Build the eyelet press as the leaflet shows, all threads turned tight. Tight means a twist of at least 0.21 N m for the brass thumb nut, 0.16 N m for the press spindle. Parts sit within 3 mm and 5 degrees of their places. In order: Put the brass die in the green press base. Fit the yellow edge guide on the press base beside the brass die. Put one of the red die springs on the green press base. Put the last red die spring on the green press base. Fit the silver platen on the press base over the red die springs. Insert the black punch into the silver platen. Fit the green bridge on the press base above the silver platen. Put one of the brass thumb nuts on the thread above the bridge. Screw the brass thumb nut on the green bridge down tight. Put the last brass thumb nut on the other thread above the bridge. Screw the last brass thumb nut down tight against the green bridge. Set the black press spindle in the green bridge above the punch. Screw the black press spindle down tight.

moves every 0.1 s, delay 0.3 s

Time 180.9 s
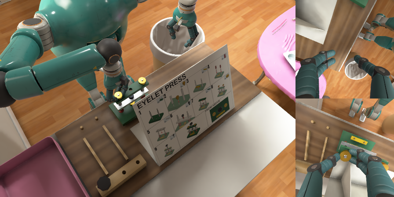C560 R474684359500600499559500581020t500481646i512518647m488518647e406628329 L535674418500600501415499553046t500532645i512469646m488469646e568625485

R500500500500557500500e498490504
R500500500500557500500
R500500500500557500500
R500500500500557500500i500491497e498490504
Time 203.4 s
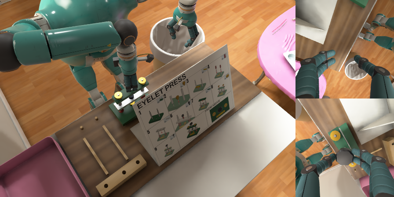C560 R486675368501600499495499400038t500470645i512525646m488527646e416604343 L535674418500600500415499553046t500532645i512469646m488469646e568624485

R498499500500512501500
hold
hold
R498500501500497500500t500508498i500496499m500493499
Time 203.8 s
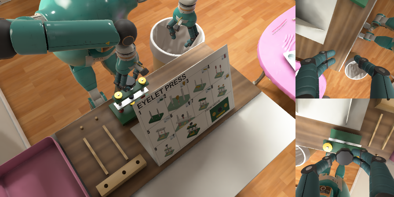C560 R486675367501600500438500422038t500470646i512525646m488527646e416600346 L535674418500600501415499553046t500532645i512469646m488469646e568624485

R498500501500492500500t500503500i500499500m500498500e500508493
R498499502500473501500t500499500i500501500m500501500e503522483
R498499502499454501500t500498500i500502500m500502500
R498500501500445500500t500497500i500502500m500503500
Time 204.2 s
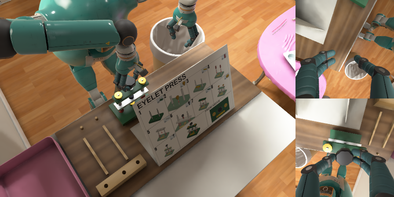C560 R486675367501600500437500422039t500470646i512525646m488527646e416600346 L535674418500600501415499553046t500532645i512469646m488469646e568624485

R499500501500443500500t500496500i500502500m500504500
R500500500500444500500t500498500i500502500
R500500500500445500500e502512493
R500501500500444500500
